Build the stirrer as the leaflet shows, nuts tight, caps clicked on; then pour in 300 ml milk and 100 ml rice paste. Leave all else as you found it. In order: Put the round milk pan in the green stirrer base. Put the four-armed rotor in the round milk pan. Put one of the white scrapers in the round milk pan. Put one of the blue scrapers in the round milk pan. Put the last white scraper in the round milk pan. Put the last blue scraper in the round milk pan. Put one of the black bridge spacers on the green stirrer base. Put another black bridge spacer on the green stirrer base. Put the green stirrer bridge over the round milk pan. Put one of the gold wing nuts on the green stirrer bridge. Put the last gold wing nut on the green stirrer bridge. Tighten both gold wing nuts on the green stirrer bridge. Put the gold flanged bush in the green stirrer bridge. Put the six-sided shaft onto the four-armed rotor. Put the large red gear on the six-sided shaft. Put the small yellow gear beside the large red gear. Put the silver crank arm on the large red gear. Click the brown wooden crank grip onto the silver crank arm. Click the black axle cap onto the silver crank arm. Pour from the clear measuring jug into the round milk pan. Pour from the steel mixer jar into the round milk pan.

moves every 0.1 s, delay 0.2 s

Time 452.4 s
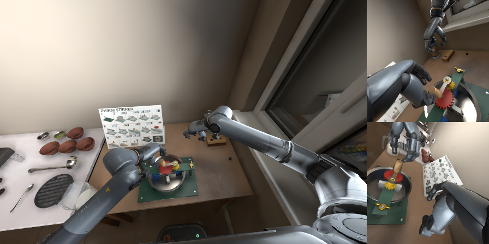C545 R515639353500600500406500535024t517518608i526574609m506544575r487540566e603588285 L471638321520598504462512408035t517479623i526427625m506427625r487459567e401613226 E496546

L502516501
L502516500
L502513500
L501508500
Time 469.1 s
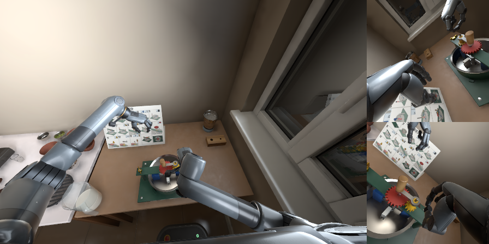C545 R494647323500600500474500597005t516530607i525558609m506545563r486542557e579621259 L439641369501600500402501479033t517478624i526428625m506428625r487460567e399590280 E496546

R494504506500494501500
hold
hold
hold
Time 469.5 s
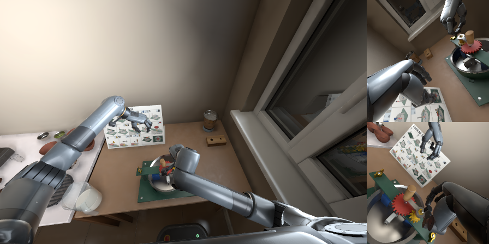C545 R490648325500600500463500593005t516530607i525558609m506545563r486542557e578620263 L439641369501600500402501479033t517478624i526428625m506428625r487460567e399590280 E496546

hold
R498503499
R497505498
R498505498
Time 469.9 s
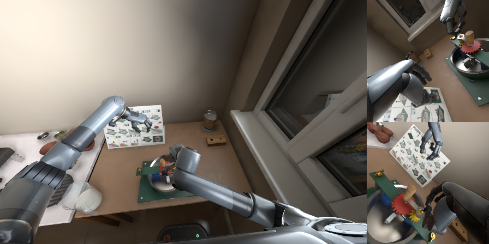C545 R490648325500600500464500593005t516530607i525558609m506545563r486542557e578620262 L439641369501600500402501479033t517478624i526428625m506428625r487460567e399590280 E496546

R498504499
R499503500
hold
hold
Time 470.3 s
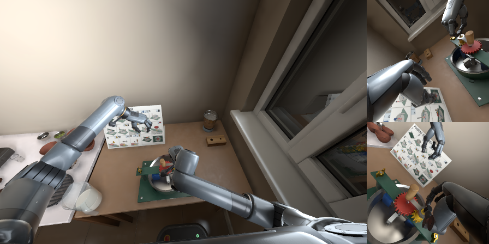C545 R489650325500600500464500593005t516530607i525558609m506545563r486542557e577620262 L439641369501600500402501479033t517478624i526428625m506428625r487460567e399590280 E496546

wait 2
R500501500
R500502500
R500503500t504509497i499489493
R500505500
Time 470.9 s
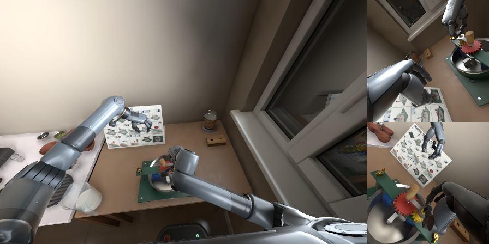C545 R489651325500600500464500593005t516530607i525558609m506545563r486542557e577620262 L439641369501600500402501479033t517478624i526428625m506428625r487460567e399590280 E496546

R500505500
R500504500
hold
R500500499
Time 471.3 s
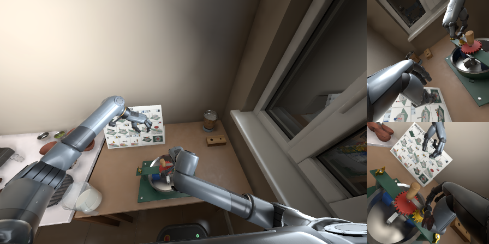C545 R489653325500600500464500593005t517530608i525557609m506545563r486542557e577620261 L439641369501600500402501479033t517478624i526428625m506428625r487460567e399590280 E496546

hold
hold
hold
hold
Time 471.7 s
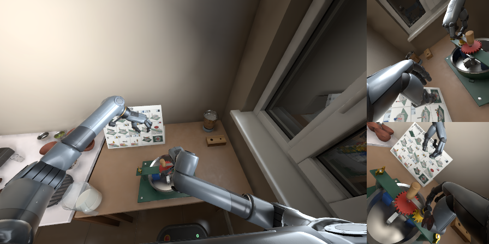C545 R489653325500600500464500593005t518530608i525558609m506545563r486542557e577621261 L439641369501600500402501479033t517478624i526428625m506428625r487460567e399590280 E496546

R500501499
R500502499
R500503499
hold
R500502499
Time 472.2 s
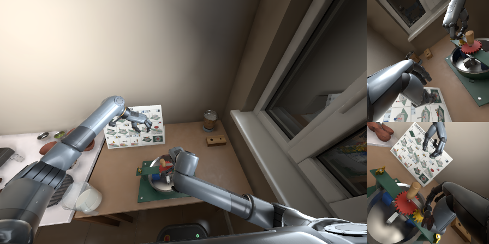C545 R489653325500600500464500593005t518530608i525557609m506545563r486542557e577621261 L439641369501600500402501479033t517478624i526428625m506428625r487460567e399590280 E496546

hold
hold
Rt501505499i499494497
Rt500501500i500499500
Rt500499500i500501500
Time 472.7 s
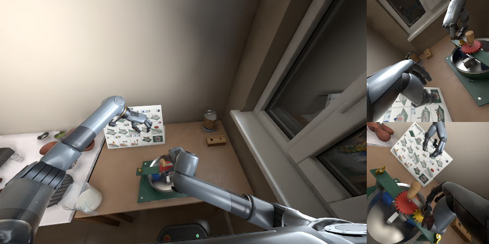C545 R489653325500600501464499593005t517530608i525557609m506545563r486542557e577621261 L439641369501600500402501479033t517478624i526428625m506428625r487460567e399590280 E496546

Rt500498500i500502500
Rt500497500i500503500
Rt500497500i500503500
Rt501496500i501508500m500499504r500499504
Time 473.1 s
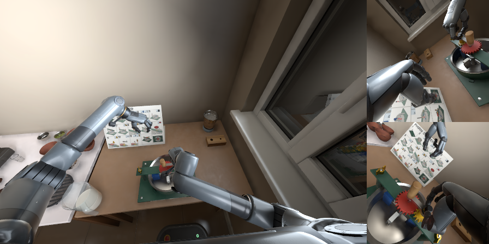C545 R489654325500600500464500593007t517529608i525559609m506545563r486542557e577621261 L439641369501600500402501479033t517478624i526428625m506428625r487460567e399590280 E496546

Rt500499500m500500506r500499505
Ri500504500m500500506r500499505
Rm500500506r500499505
R500498500t500501500m500500505r500499505
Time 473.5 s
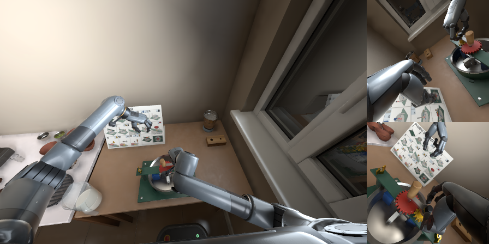C545 R489654325500600500464500593014t518525608i526566609m506544567r487541560e577621261 L439641369501600500402501479033t517478624i526428625m506428625r487460567e399590280 E496546

R501496500m500499504
R502493500m500500503
R502490499
R502490499m500500501
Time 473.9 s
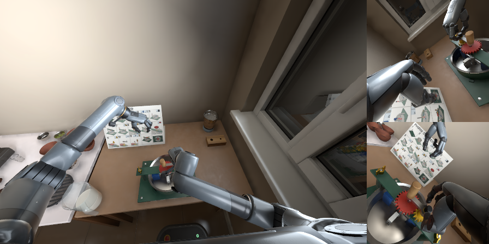C545 R489653325500600500464500593013t517526608i526566609m506544574r487540566e577620261 L439641369501600500402501479033t517478624i526428625m506428625r487460567e399590280 E496546

R501492500
R501495500
hold
hold
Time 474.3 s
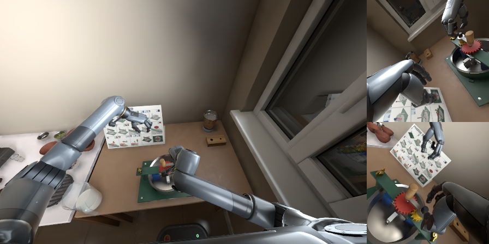C545 R490649325500600500464500593013t517526608i526566609m506544575r487540566e577620262 L439641369501600500402501479033t517478624i526428625m506428625r487460567e399590280 E496546

Rt500503500i500497500
Rt500505500i500494500
hold
Ri500494500
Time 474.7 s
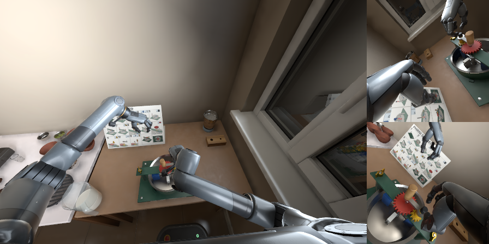C545 R490649325500600500464500593009t517528608i525564609m506544575r487540566e577620262 L439641369501600500402501479033t517478624i526428625m506428625r487460567e399590280 E496546

Ri500494500
Rt500501500i500494500
Rt500502500i500494500
Rt500504500i500494500
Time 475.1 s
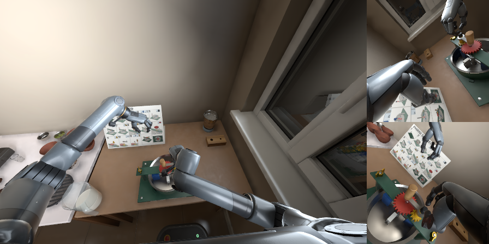C545 R490649325500600500464500593003t517531608i525557610m506544575r487540566e578620262 L439641369501600500402501479033t517478624i526428625m506428625r487460567e399590280 E496546

Rt500504500
Rt500505499
Rt500505499i500499499
Rt500505500
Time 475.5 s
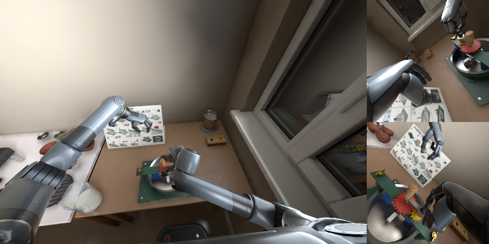C545 R490649325500600500464500593000t517536608i524551610m506544575r487540566e577620262 L439641369501600500402501479033t517478624i526428625m506428625r487460567e399590280 E496546

Rt500504500
Rt500504500
Rt500501499i500497499m500500499
Rt501501499i500497498m500500497r500500498
Rr500500497
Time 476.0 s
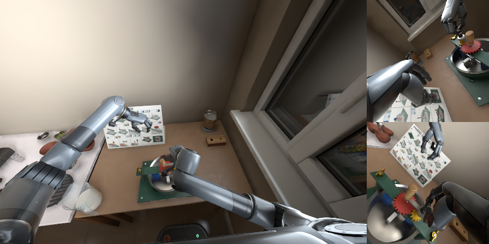C545 R490649325500600500464500593000t517540608i524551609m506544575r487540566e577620262 L439641369501600500402501479033t517478624i526428625m506428625r487460567e399590280 E496546

Rm500500497r500500497
R500501500t500502499m500500497r500500497
R500503500m500500497r500501498
R499505500
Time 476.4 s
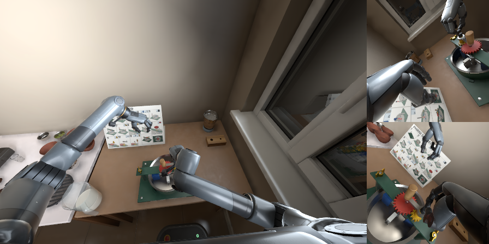C545 R490649325500600500464500593000t517539608i524550609m506544572r487540563e577620262 L439641369501600500402501479033t517478624i526428625m506428625r487460567e399590280 E496546

R499507500
R500507500
R501507500
R501509500t501507497i499493496
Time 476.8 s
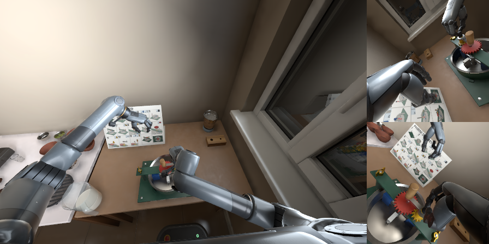C545 R489651325500600501464499593000t517539607i524550608m506544569r487541562e577621261 L439641369501600500402501479033t517478624i526428625m506428625r487460567e399590281 E496546

R501509500t502513494i499488492m500500499r500500499
Rt503516492i499485490m500500497r500500497
hold
Rm500500497r500501497
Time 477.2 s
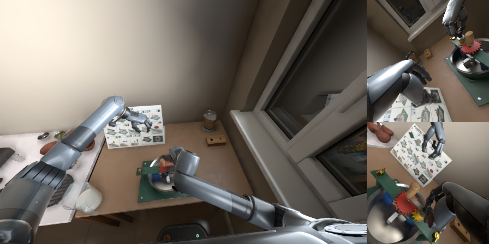C545 R489651325499600501464499593000t516541605i524549607m506544568r487541561e577621261 L439641369501600501402501479033t517478624i526428625m506428625r487460567e399590281 E496546

Rm500500497
Rt504514493m500501498r500501498
Rm500501498
Rr500501499
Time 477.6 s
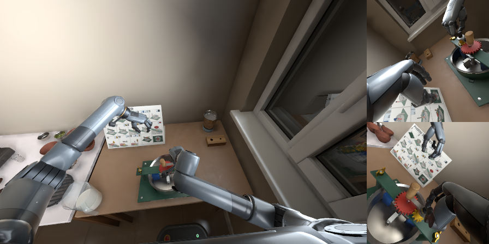C545 R489651325499600501464499593000t516541605i524548607m506544565r487542558e577621261 L439641369501600501402501479033t517478624i526428625m506428625r487460567e399590281 E496546

R501508500
R501509500
R501511500
R501512500
R502513500
Ri499488492
hold
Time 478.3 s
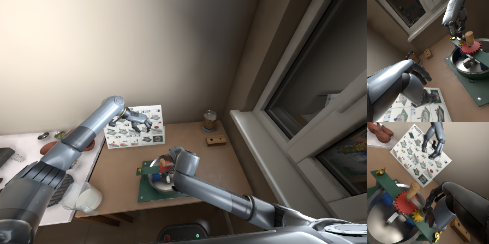C545 R489652325499600501464498593000t515541605i524548607m506545563r486543556e577621262 L439641369501600501402501479033t517478624i526428625m506428625r487460567e399590281 E496546

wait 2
R502510501
R502507501
R502501500
R502495500
R501492501e501498505
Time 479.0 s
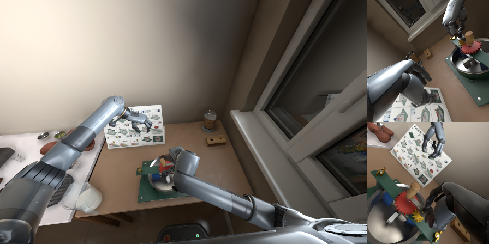C545 R489651325499600501464499593000t515541605i524548607m506545563r486543556e577621261 L439641369501600501402501479033t517478624i526428625m506428625r487460567e399590281 E496546

R500492500500500500500t504511495i499491494
R500495499t504510495m500500501r500499501
Ri499492494m500500502
Rt504509496i500492495r500499502
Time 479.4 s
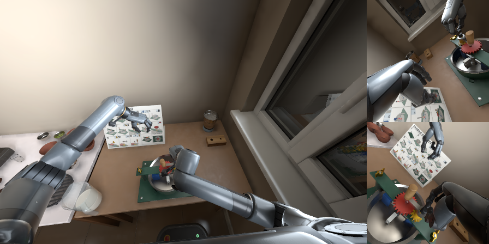C545 R490649325500600500464500593000t515542606i524548607m506545563r486543556e578620262 L439641369501600500402501479033t517478624i526428625m506428625r487460567e399590280 E496546

hold
Rt504508496i500493495m500500499r500501499
Rt503503498i500497497m500500497r500501498
Rt502500499i500500499r500501498
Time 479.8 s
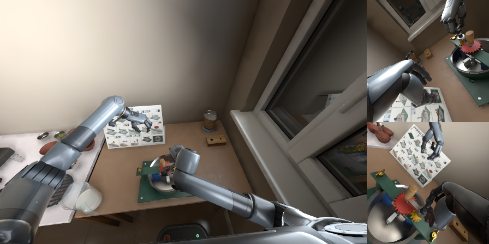C545 R490648325500600500464500593000t515542606i524548608m506545565r487542558e577620262 L439641369501600500402501479033t517478624i526428625m506428625r487460567e399590280 E496546

Rt501499500i500501500m500500499
Ri500501500m500500502r500499501
Rt501496500i501505500m500499505r500498503
Rt500489501i501513501m500500507r500497506
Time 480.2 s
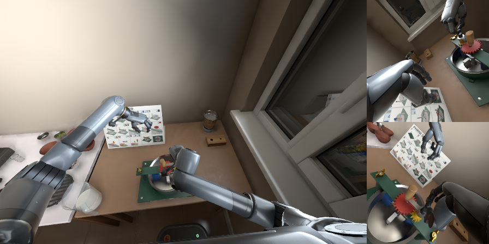C545 R490648325500600500464500593000t516540607i524550608m506545563r486543556e577620262 L439641369501600500402501479033t517478624i526428625m506428625r487460567e399590280 E496546

Rt501485501i502517501m500499509r500498508
Rt500488501m500499508
Rm500500505r500500505
Rt500498500
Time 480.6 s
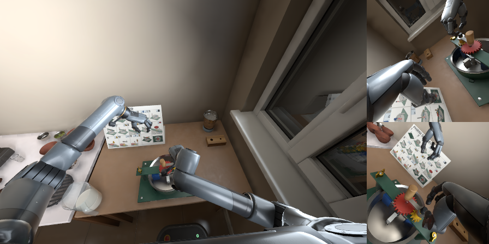C545 R490648325500600500464500593012t517527608i526566609m506544573r487540564e577620262 L439641369501600500402501479033t517478624i526428625m506428625r487460567e399590280 E496546

R500502500
R500505500i500499500
R500507500t501501500
R500509500
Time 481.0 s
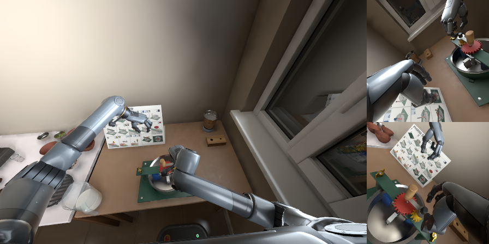C545 R490649325500600500464500593015t516525608i526568609m506544575r487540567e578620262 L439641369501600500402501479033t517478624i526428625m506428625r487460567e399590280 E496546

R500508500
R500506500
hold
hold
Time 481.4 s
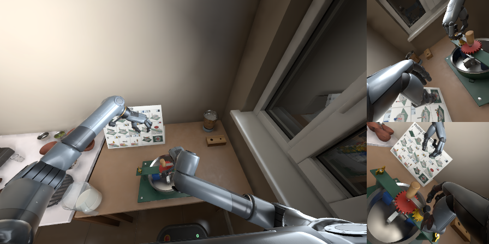C545 R490653325500600500464500593014t517525608i526568609m506544575r487540567e578620261 L439641369501600500402501479033t517478624i526428625m506428625r487460567e399590280 E496546

R500500500t500502500i500497500
Rt500504500i500495500
Ri500495500
Rt500503500i500495500
Rt500502500i500495500
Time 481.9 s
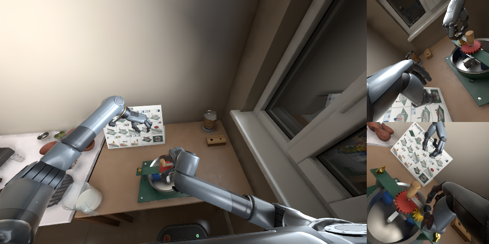C545 R490653325500600500464500593011t517527608i526565609m506544575r487540567e578620261 L439641369501600500402501479033t517478624i526428625m506428625r487460567e399590280 E496546

Rt500502500i500495500
Rt500498499i500499499
Rt500501498i500497497m500500499r500500499
Rt501505497i500494496m500500497r500500497
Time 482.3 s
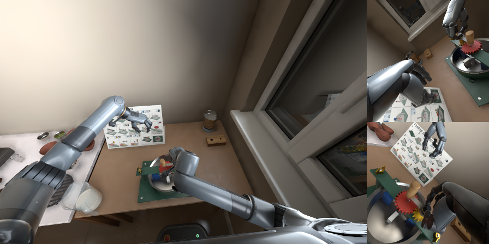C545 R490653325500600500464500593007t517529607i525560609m506544575r487540567e578620261 L439641369501600500402501479033t517478624i526428625m506428625r487460567e399590280 E496546

Rt501508497i499491495
Rm500500497r500500497
Rt500504499i499493497m500500497r500500497
Rt500505499i499492497m500500497r500500497
Rt500503500i499495498m500500497r500500497
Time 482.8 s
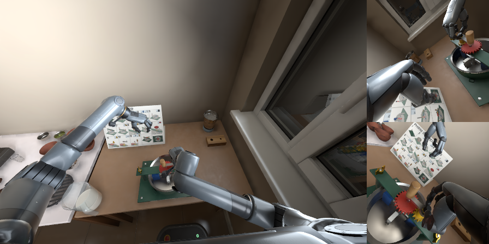C545 R489653325500600500464500593005t517531606i525559609m506544571r487540563e578620261 L439641369501600500402501479033t517478624i526428625m506428625r487460567e399590280 E496546

Rt501504499i500494497m500500497r500500497
Rt501506498i499492496m500500497
R500499499t501507497i499491495m500500497r500501497
R500498499t501508497i499490495m500500497
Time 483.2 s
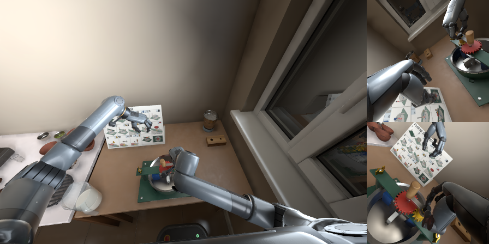C545 R489653325500600500464500593005t517530607i525559609m506544568r487540560e578620261 L439641369501600500402501479033t517478624i526428625m506428625r487460567e399590280 E496546

Rt501509496i499489493
R500497499m500501498r500501499
hold
Rr500502499
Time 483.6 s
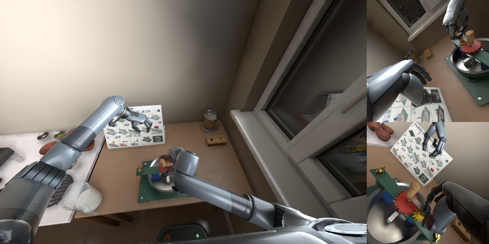C545 R489653325500600500464500593005t517531607i525559610m506545564r487541557e578620261 L439641369501600500402501479033t517478624i526428625m506428625r487460567e399590280 E496546

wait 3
R500498499
R500499499
R500500499t501506498i499491495
Rt501502499i500497498
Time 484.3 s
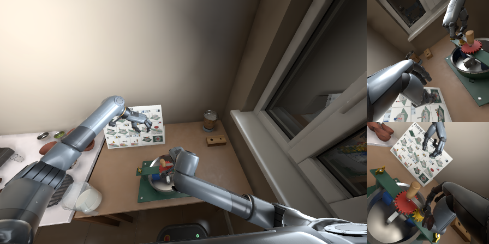C545 R489653325500600500464500593005t517531607i525559610m506545563r486543556e577620261 L439641369501600500402501479033t517478624i526428625m506428625r487460567e399590280 E496546

Rt500499500i500501500
Rt500498500i500502500
Rt500498500i500502500
R501500500t500497500i500503500
Rt500495501i501507500m500499502r500499502
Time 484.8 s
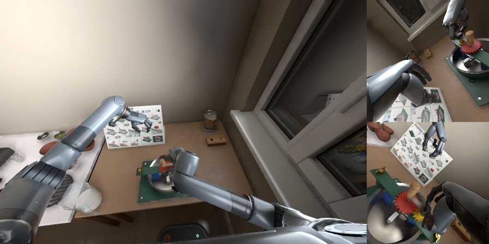C545 R489653325500600500464500593008t517529607i525561610m506545563r486543556e577621261 L439641369501600500402501479033t517478624i526428625m506428625r487460567e399590280 E496546

Rt500496500m500499505r500499505
Rt500498500i500505499m500500506r500499505
Rm500500506r500499505
Rm500500506r500499505
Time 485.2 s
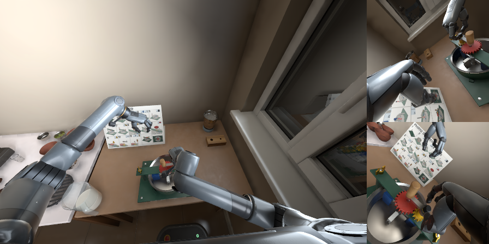C545 R489653325500600500464500593015t517525607i526567610m506544567r487542559e578620261 L439641369501600500402501479033t517478624i526428625m506428625r487460567e399590280 E496546

Rm500499505r500499504
Rr500499503
Rr500499502
Rm500500501
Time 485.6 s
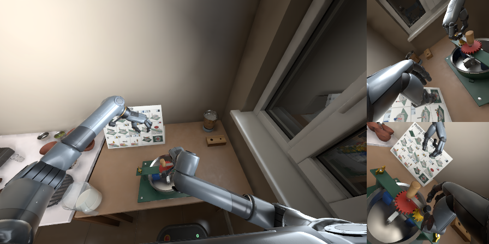C545 R490653325500600500464500593015t517525607i526569609m506544574r487540566e578620261 L439641369501600500402501479033t517478624i526428625m506428625r487460567e399590280 E496546

hold
Lt500507501i501491500m500497500r500500501
Lt499526501i502475498m500485500r500499513
Lt500543494i504457490m500459493r499474541
Lt501548483i505454483m500452487r495438545
Lt501534483i503468484m500459483r493413521
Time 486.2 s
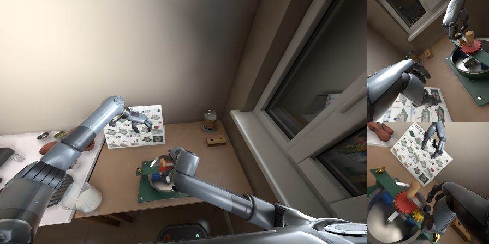C545 R490653325500600500464500593015t517525607i526569609m506544575r487540567e578620261 L439641369501600500402501479062t516494626i527412625m506419625r487460575e399590280 E496546

Li502483489m500478488
Lt500507493m500490493
Lr499490494
hold
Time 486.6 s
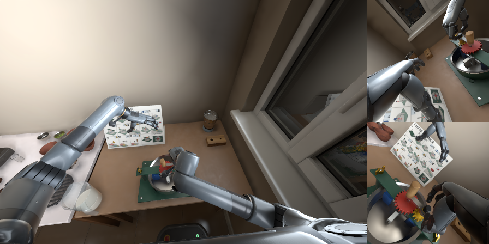C545 R490653325500600500464500593015t517525607i526569609m506544575r487540567e578620261 L439641369501600500402501479096t517535608i532371607m506370608r480373606e399590280 E496546

Lt500501499
R500496500 L501497497498499500500
R501490501 L503491493496496499500
R508487509500496500500 L506487486493492498500
R518490520500492500500 L509486475490488497500
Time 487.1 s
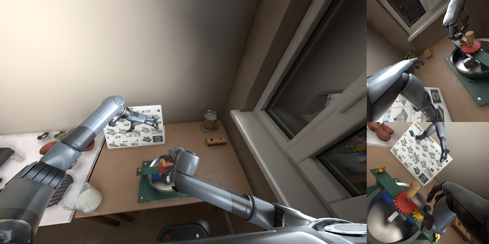C545 R490652325500600500464500593015t517525607i526569609m506544575r487540567e577620261 L439640368501600498403500478096t517536607i532370606m506369607r480369604e399590280 E496546

R528495530500488500500 L512488468488486496500
R534500536500485500500 L514492466487486495500
R536504539500483500500 L514495466488486494500
R537505541500483500500e529472520 L514497465488486494500
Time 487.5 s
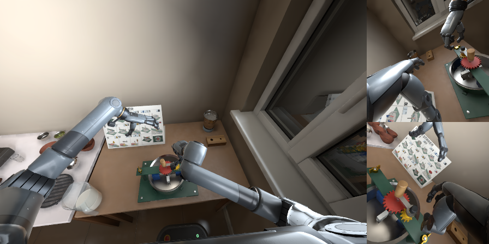C545 R497648333500600500454500589015t517525607i526569609m506544575r487540567e584617265 L443635359506599487407500462096t517536607i532370606m506369607r480369604e394591273 E496546

R532504536500486501500e523474518 L513498464488486493500
R523502526500490501500 L513499464489486492500
R514501515501495500500 L511499468491488493500
R506500505501498500500 L508499475493491494500
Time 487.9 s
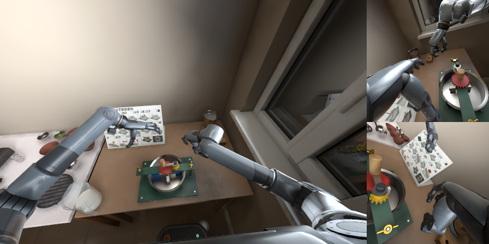C545 R513650351500600499433500574015t517525607i526569609m506544575r487540567e597604274 L450633341521593471419500441096t517536607i532370606m506369607r480369604e387594257 E496546

L505499484495494496500
hold
hold
L500501501
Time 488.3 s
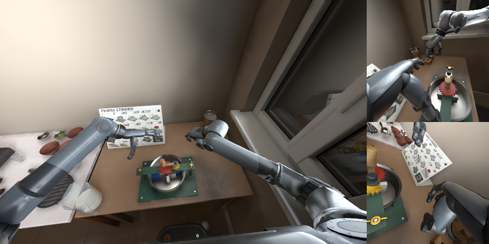C545 R515650353500600500430500572015t517525607i526569609m506544575r487540567e598603275 L454633332531589467427500431096t517536607i532370606m506369607r480369604e386595251 E496546

hold
B501500503
B505500513
B510500528
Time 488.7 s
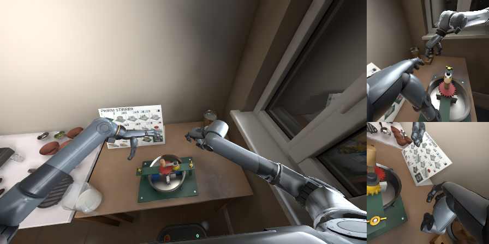C545 R515651353500600500430500572015t517525607i526569609m506544575r487540567e597603275 L454633332532589466427500431096t517536607i532370606m506369607r480369604e386595250 E496546

R498501502 B515501542
R497501503 L497501502 B520501554
B524501563
B526502569
